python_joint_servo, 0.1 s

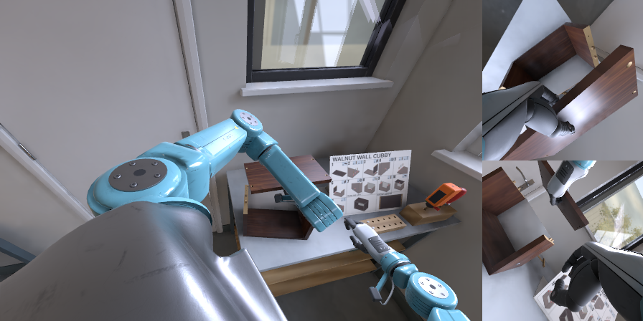R joints 50 1 -65 50 118 -22 -95, 548 132 941, 37 48 -79, 14 82 56, 8, tips 18 31 106, 18 64 108, 7 44 74. L joints 85 42 -112 118 34 -115 -32, 428 354 1075, 42 90 7, -15 -1 99, 10, tips 13 -28 126, 20 -52 121, 8 -54 121. Torso joints 420. Base. Head 60 39. Camera 78 75 1488, 39 68 -62, 87 -50 0
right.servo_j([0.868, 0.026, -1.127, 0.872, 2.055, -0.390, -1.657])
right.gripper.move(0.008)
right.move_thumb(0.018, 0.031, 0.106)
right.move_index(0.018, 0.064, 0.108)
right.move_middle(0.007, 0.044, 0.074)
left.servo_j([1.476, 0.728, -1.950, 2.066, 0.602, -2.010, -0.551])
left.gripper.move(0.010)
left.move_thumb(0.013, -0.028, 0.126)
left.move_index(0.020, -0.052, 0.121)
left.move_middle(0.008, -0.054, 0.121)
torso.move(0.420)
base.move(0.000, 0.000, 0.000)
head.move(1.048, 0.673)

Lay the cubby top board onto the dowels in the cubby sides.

right.servo_j([0.868, 0.031, -1.129, 0.876, 2.054, -0.391, -1.654])
right.move_middle(0.007, 0.044, 0.075)
left.servo_j([1.451, 0.697, -2.025, 2.111, 0.594, -2.013, -0.581])
left.gripper.move(0.000)
left.move_thumb(0.014, -0.053, 0.119)
left.move_index(0.020, -0.042, 0.117)
left.move_middle(0.005, -0.042, 0.114)
